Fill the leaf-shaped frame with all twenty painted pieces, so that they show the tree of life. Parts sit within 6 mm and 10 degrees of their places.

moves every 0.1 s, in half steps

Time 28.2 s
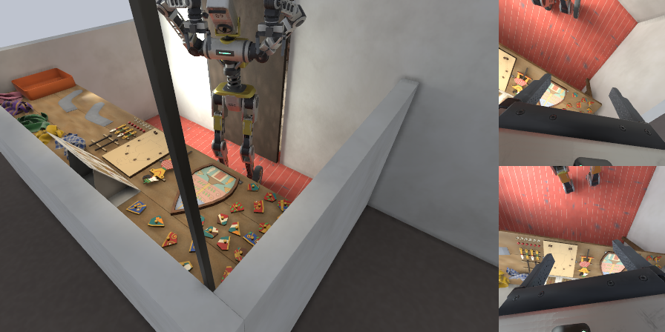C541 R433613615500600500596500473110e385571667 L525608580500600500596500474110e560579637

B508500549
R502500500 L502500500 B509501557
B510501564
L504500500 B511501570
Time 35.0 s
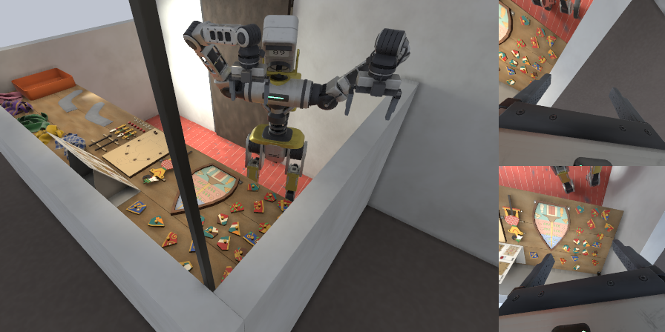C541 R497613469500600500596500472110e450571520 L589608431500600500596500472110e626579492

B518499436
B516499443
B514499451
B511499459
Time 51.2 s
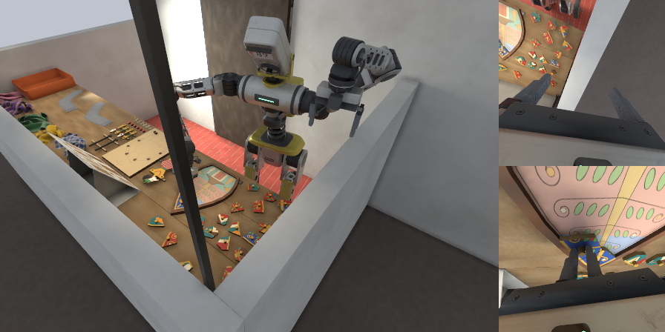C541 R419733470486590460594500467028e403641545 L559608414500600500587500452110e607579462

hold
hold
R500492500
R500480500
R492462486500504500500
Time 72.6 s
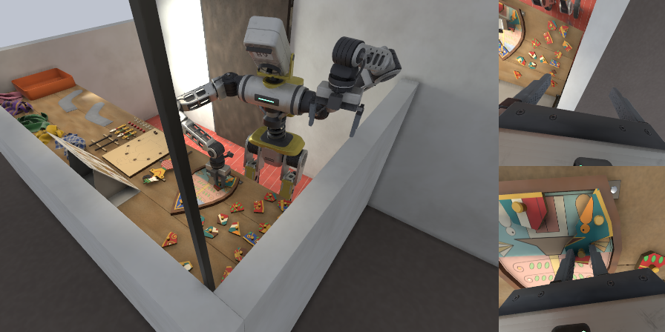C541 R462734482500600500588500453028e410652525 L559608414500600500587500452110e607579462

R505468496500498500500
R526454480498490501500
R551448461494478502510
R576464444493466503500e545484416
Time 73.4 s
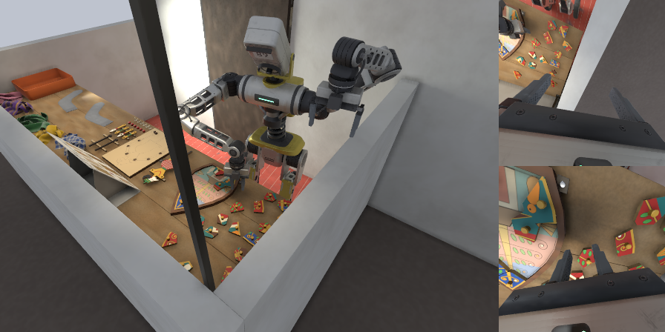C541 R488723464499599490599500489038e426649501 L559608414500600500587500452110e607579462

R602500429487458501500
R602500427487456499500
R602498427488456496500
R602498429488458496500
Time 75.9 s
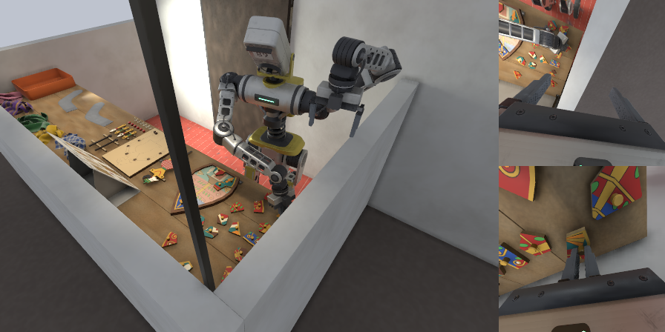C541 R536730430516596475583500555011e471657483 L559608414500600500587500452110e607579462

R436438538500532500500
R408454556500546500500e396472516
R392478567502554499500
R383494573502558499500
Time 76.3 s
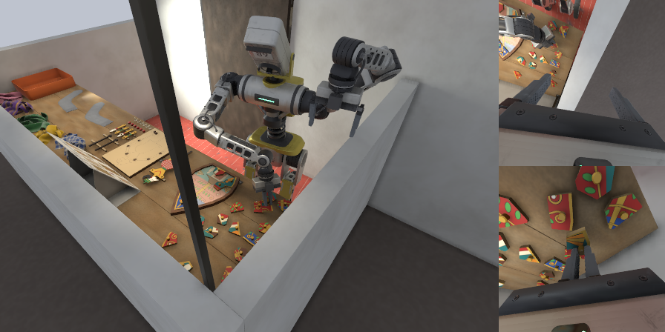C541 R516722442508595471597500524011e451651486 L559608414500600500587500452110e607579462

R381500572501560502500
R381502574501560502500
R382504576502560499500
R382502576502560499500
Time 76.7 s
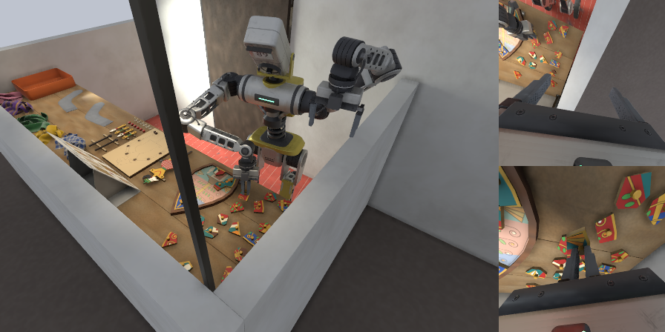C541 R491722458495595471598499481011e431650497 L559608414500600500587500452110e607579462

R384502575501558502500
R394504568501554502500
R410508559503546501500
R440516538503530501500
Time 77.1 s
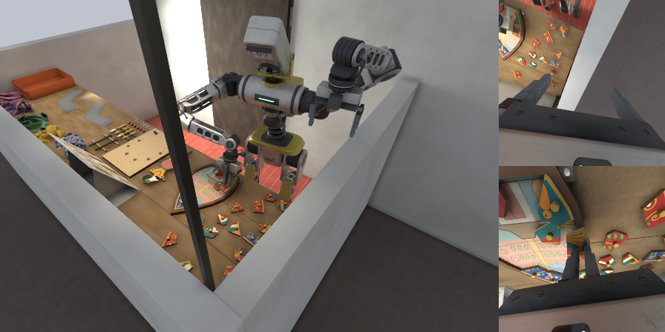C541 R470722471485596475585500447011e417650512 L559608414500600500587500452110e607579462

R471522519500514500500
R492522506500506500500
R496516502
R500508500
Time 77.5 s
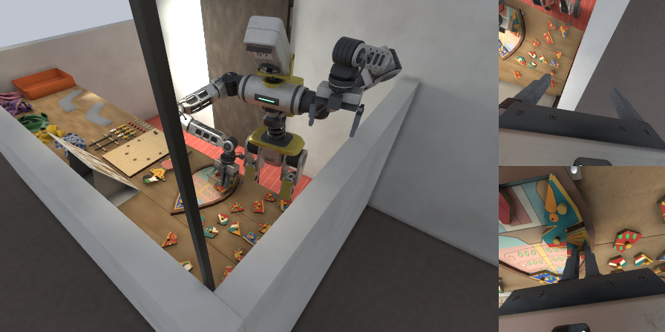C541 R468726472483596476583500444011e415652515 L559608414500600500587500452110e607579462

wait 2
R500500500
R500502500
R498508501
R498516501
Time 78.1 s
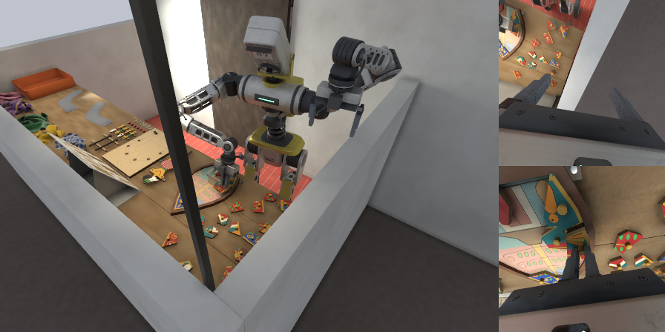C541 R468727473484596476583500444011e415652515 L559608414500600500587500452110e607579462

R497522499
R499526498
R501522502
R504514505
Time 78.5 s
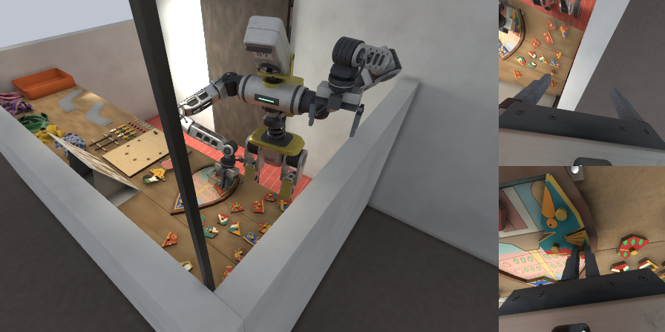C541 R468732473484596476583500444011e416655516 L559608414500600500587500452110e607579462

R503506503
hold
hold
R503502501500500500517
hold
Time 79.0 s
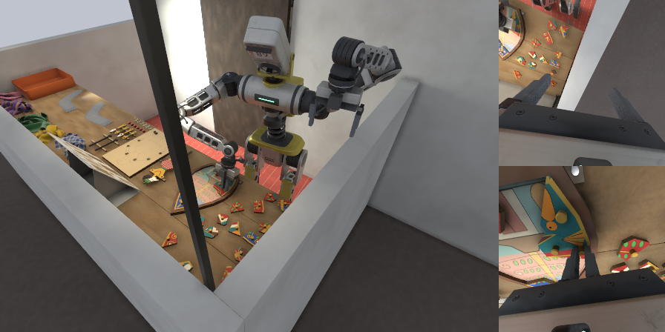C541 R468733473483596476583500444013e416656515 L559608414500600500587500452110e607579462

hold
hold
R499490498
R499474498
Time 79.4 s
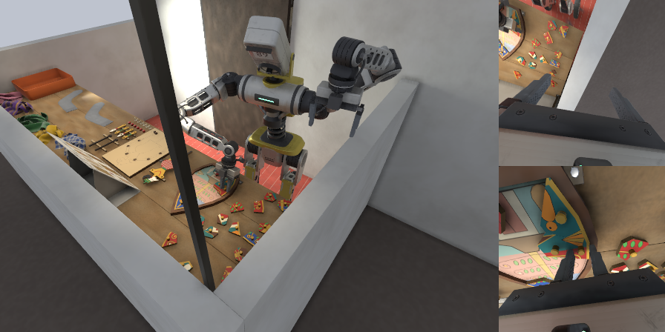C541 R469732473483596476583500444028e416655515 L559608414500600500587500452110e607579462

R509460481506500498500
R528454449514500492500
R547466420522500484510
R559490404528500479500
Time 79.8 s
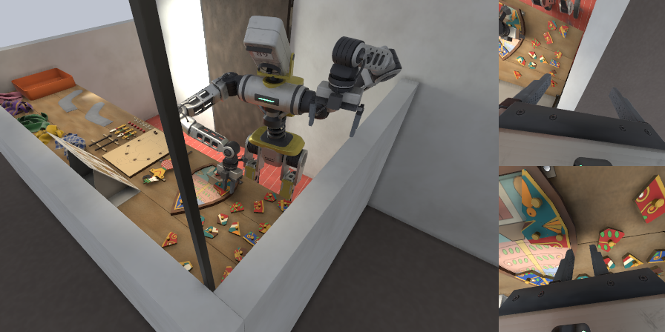C541 R475724461491599487583500444038e420651508 L559608414500600500587500452110e607579462

R555518410526500480500
R543542432520498485500
R524552459511500491500
R510546483
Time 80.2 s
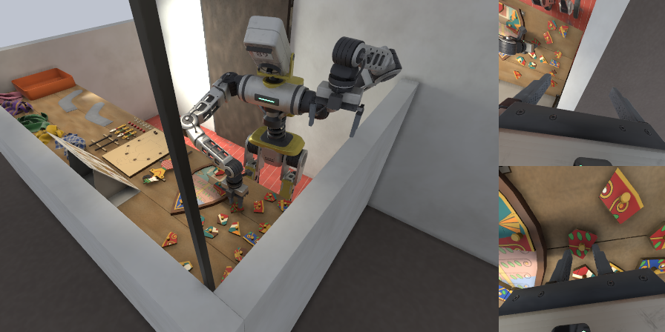C541 R483732448500600501583500444038e433656497 L559608414500600500587500452110e607579462

R501532497500500500500
R498520501
R498512501
hold
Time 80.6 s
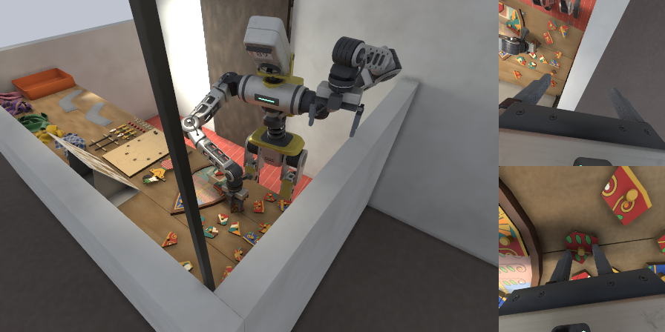C541 R483736448500600500583500444038e435659497 L559608414500600500587500452110e607579462

hold
hold
R500500500500500500462
hold
hold
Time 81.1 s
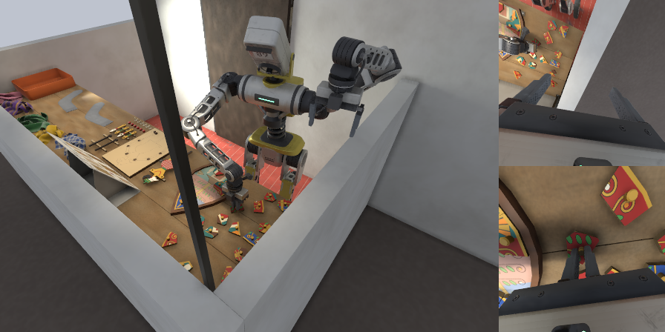C541 R483736448500600500583500444011e435659497 L559608414500600500587500452110e607579462

hold
R500492500
R500478500
R486458508500498500500
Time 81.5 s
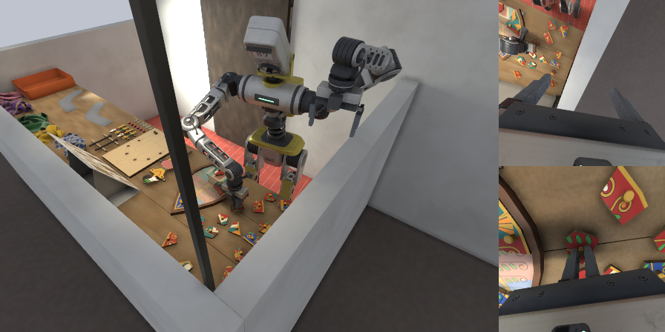C541 R483733448500600500583500445011e435658497 L559608414500600500587500452110e607579462

R467442525500494500500
R442444542500490500500
R421462559500486500500
R409482568502484499500
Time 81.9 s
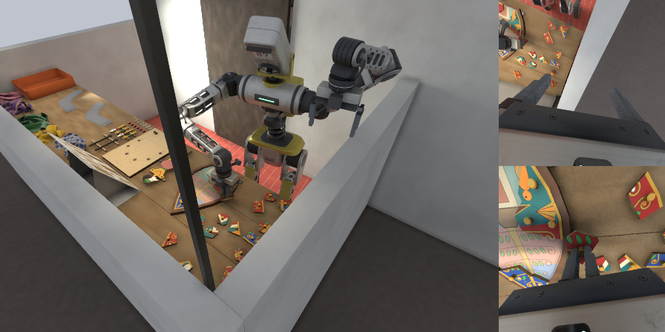C541 R470723458500600499588499452011e422650506 L559608414500600500587500452110e607579462

R406494570503482501500
R412502565503484501500
R424506556500486500500
R444510541500490500500
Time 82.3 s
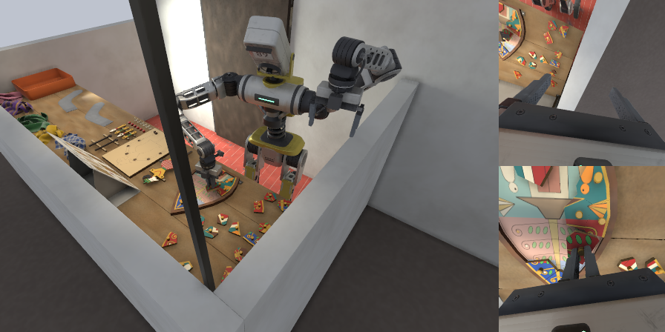C541 R452723471500600500592499462011e410647523 L559608414500600500587500452110e607579462

R469518524500494500500
R489520509
R496518502
R499512498501500502500
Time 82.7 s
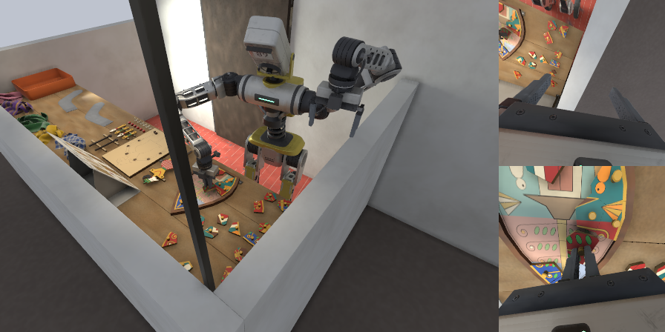C541 R449727473500600500593500463011e408648528 L559608414500600500587500452110e607579462

hold
hold
hold
R500508500
R500516500
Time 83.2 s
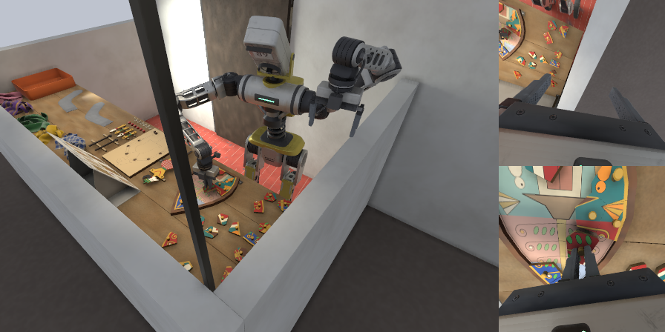C541 R449728473500600500593500463011e408649527 L559608414500600500587500452110e607579462

R501524502499500498500
R501524502
R503522501
R504514500
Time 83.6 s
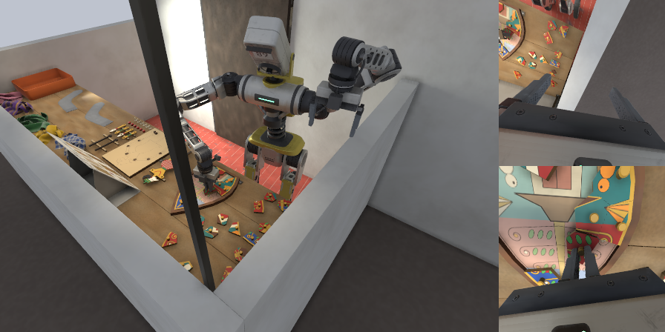C541 R450733473501600500593500463011e409651527 L559608414500600500587500452110e607579462

R504506500
R503502501
hold
hold
R501502502500500500517
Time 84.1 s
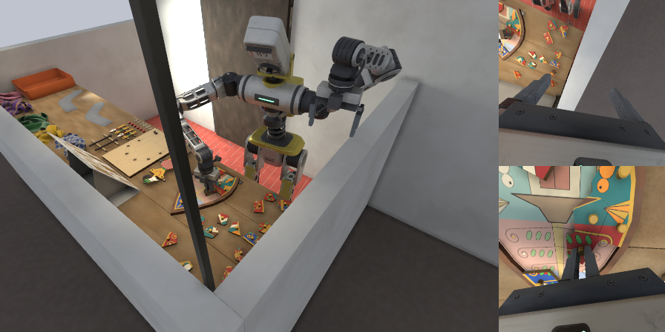C541 R450734473500600500593500463011e409652526 L559608414500600500587500452110e607579462

hold
hold
hold
R499494498
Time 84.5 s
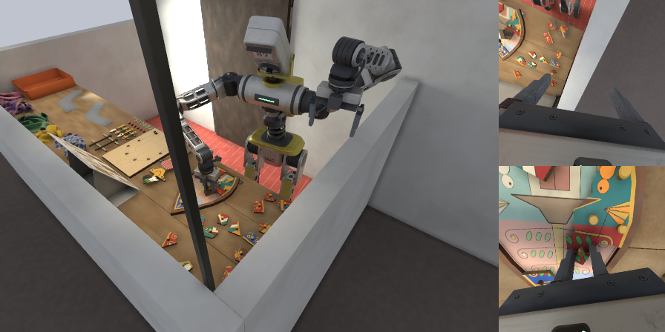C541 R450734473500600500593500463028e409652527 L559608414500600500587500452110e607579462

R500480500
R511464495500496500500
R539450484500484500500
R571452472500470500510
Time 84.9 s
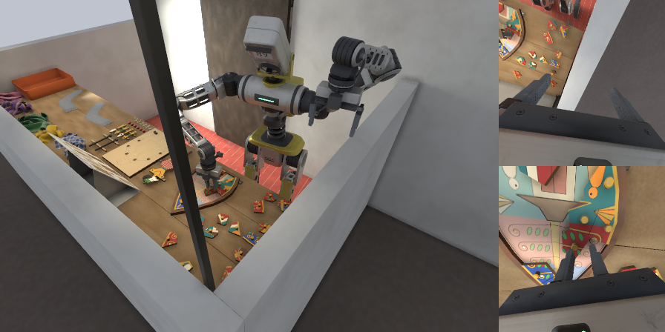C541 R456726471500600500596499471029e409649525 L559608415500600500587500452110e607579462

R596472464500460500500
R608492459501454502500
R614500456500452500500
R614500456500452500500
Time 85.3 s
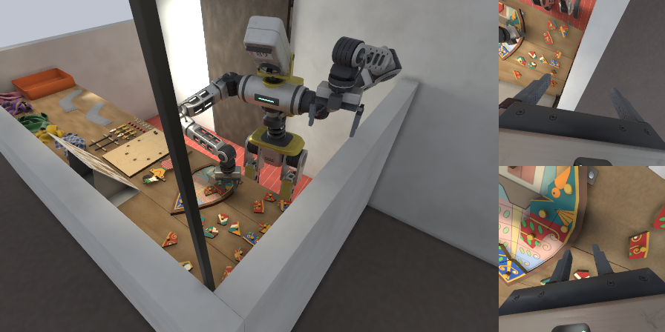C541 R479723462500600500600500504038e421650507 L559608414500600500587500452110e607579462

R614500456500452500500
R612504457500452500500
R611510460500454500500
R597522463499460498500
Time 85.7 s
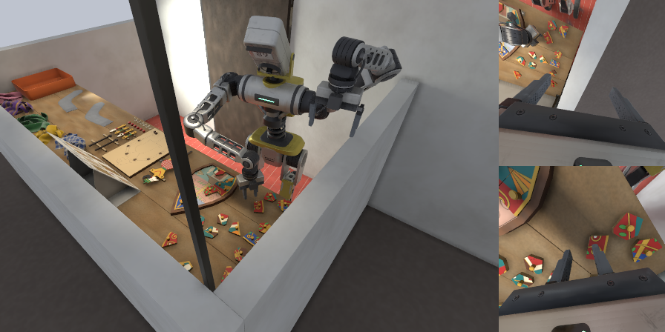C541 R502725454500600501593500538038e440652491 L559608414500600500587500452110e607579462

R571540472499470498500
R541550483497482499500
R517542493498492501500
R504530498
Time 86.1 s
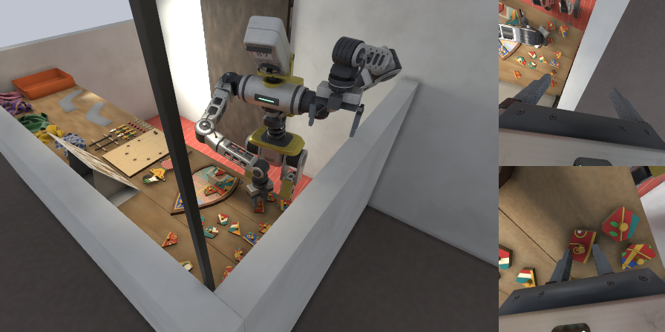C541 R510734450499600500587500549038e452657487 L559608414500600500587500452110e607579462

R500518500
R500512500
hold
hold
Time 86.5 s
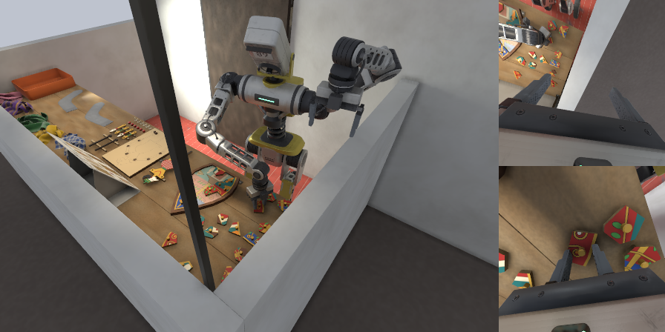C541 R510736450499600500587500548038e453659488 L559608414500600500587500452110e607579462

hold
R498500501499500498462
hold
R500500500500500500500
hold
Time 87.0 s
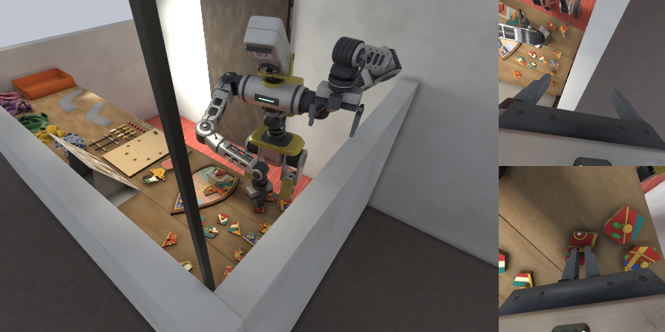C541 R510736450500600500587500548011e452659488 L559608414500600500587500452110e607579462

R500494500
R498480501
R488460503500506500500
R460442508500522500500
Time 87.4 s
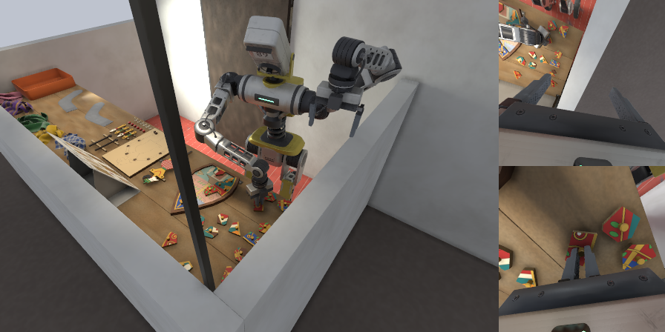C541 R509732451500600500588500547011e450656488 L559608414500600500587500452110e607579462

R430440514500538500500
R403460523502552499500
R390482527502562499500
R383494527501564502500
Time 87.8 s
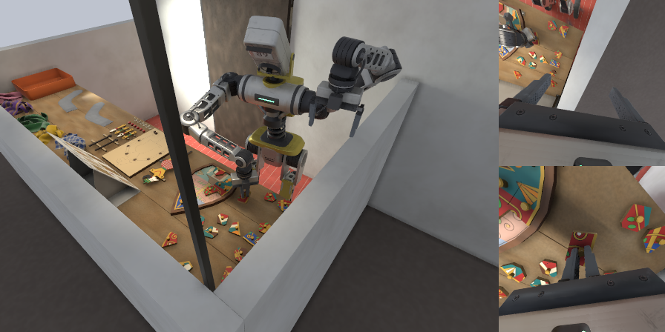C541 R490723455500600500599500513011e433651496 L559608414500600500587500452110e607579462

R383498525501564502500
R385500526500564500500
R390502527500560500500
R403504523503552501500
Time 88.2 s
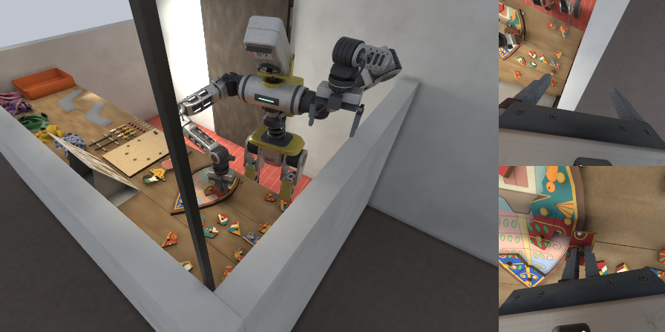C541 R466723461500600500594500467011e417649511 L559608414500600500587500452110e607579462

R425510517503542501500
R454516510500526500500
R478520505500512500500
R494518500
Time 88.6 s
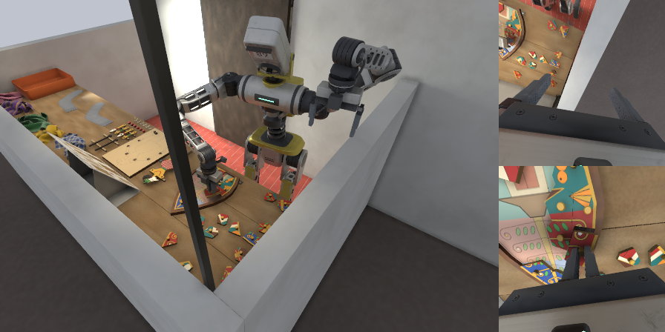C541 R455726463500600501585500448011e413650518 L559608414500600500587500452110e607579462

R500514500
hold
hold
hold
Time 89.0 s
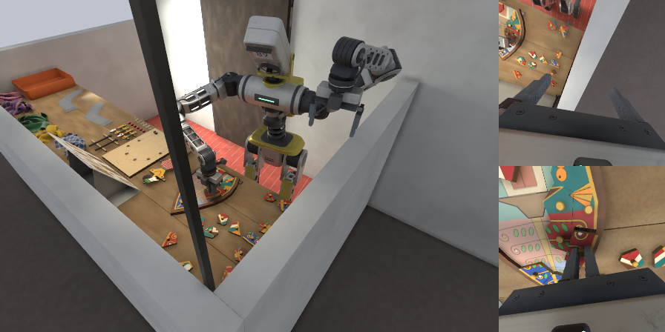C541 R455727463500600501585500447011e413651518 L559608414500600500587500452110e607579462

R502508499498496501500
R503516501498492501500
R503524503
R501526502
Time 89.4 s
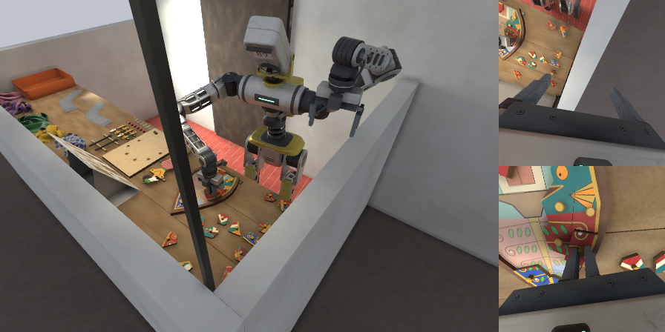C541 R455731464500600500587500451011e414652518 L559608414500600500587500452110e607579462

R502522499
R502514499
R502506499
hold
hold
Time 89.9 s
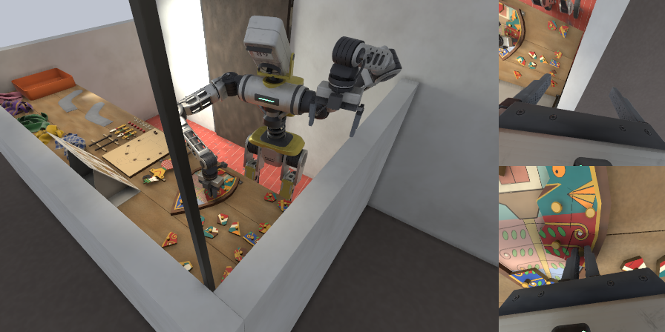C541 R456734463500600500587500451011e414654517 L559608414500600500587500452110e607579462

R500502500500500500517
hold
hold
hold
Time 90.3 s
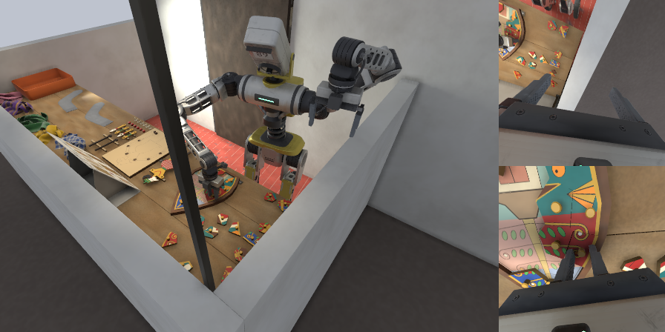C541 R456734463500600500587500451028e414654517 L559608414500600500587500452110e607579462

R500496500
R500484500
R497466493500498500500
R486452467500494500500
